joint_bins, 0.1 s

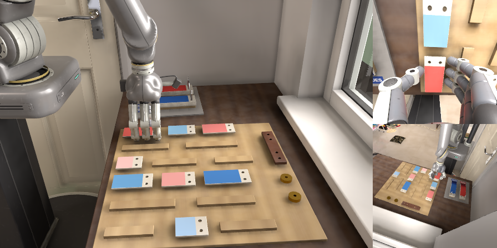R joints 21 17 22 142 -25 27 95, 389 -9 32, -1 -2 -100, 8 -100 1, 52, tips 0 -38 176, 30 37 178, 0 36 178, -30 37 178. Torso joints 652. Camera 549 -877 548, -5 86 -50, 100 4 -2

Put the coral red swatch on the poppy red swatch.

128 128 128 128 128 128 128 87 128 128 128 128 128 128 128 128 128 128 128 128 128
